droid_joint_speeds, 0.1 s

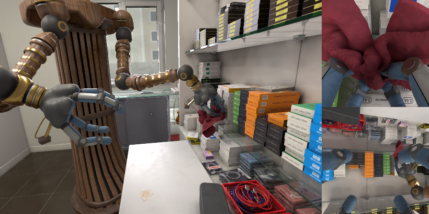R joints 74 41 -63 87 94 -78 -110, 729 -390 1114, 44 76 -47, -44 64 63, 109, tips 0 -65 179, 64 0 179, 0 64 179, -64 0 179. L joints -52 43 63 82 -60 -67 -10, 846 201 1012, 46 45 -76, -88 12 -46, 14, tips 0 16 177, 21 -2 178, 1 -18 180, -18 2 179. Torso joints 517. Camera 1159 -672 1273, -61 75 -24, 78 62 -4

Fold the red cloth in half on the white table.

[0.00, 0.00, 0.00, 0.00, 0.00, 0.00, 0.00, 0.44, 0.000, 0.000, 0.000, 0.000, 0.000, 0.000, 0.000, 0.000, 0.000, 0.000, 0.000, 0.000, -0.06, -0.11, 0.05, 0.21, 0.12, -0.05, -0.12, 1.00, 0.000, 0.000, 0.000, 0.000, 0.000, 0.000, 0.000, 0.000, 0.000, 0.000, 0.000, 0.000, 0.000]
